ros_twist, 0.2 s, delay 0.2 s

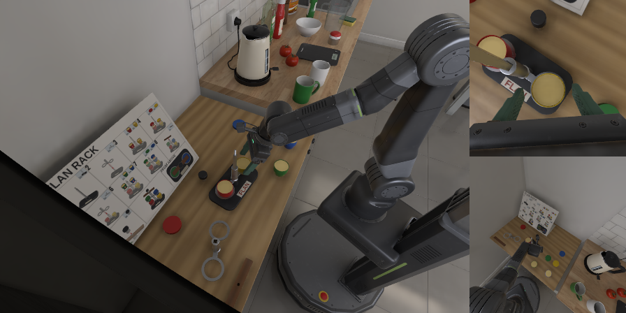R 428 291 76, 24 32 -92, 81 -58 0, 78. Camera 76 671 757, 45 -42 -78, -67 -74 2

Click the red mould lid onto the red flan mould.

twist: {linear: {x: -0.174, y: 0.115, z: 0.063}, angular: {x: 0.04, y: -0.02, z: -0.06}}
gripper: {position: 0.081}
